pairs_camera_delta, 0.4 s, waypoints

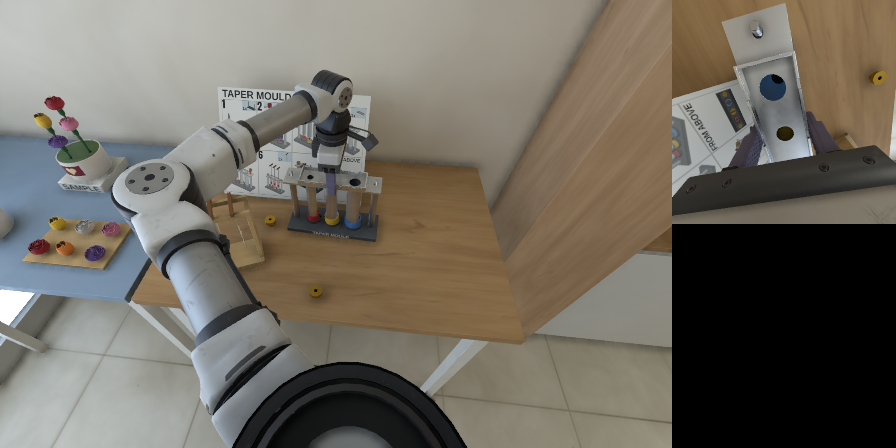R -5 -104 758, 1 65 76, -16 75 -64, 56. Base. Head 6 50. Camera 1457, 0 -64 -77

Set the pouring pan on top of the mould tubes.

position x=+0 y=+3 z=+4 rotation rx=+0.2 ry=-0.3 rz=+0.0 grip=-8 | base forward=+0 left=+0 turn_left=+0.0
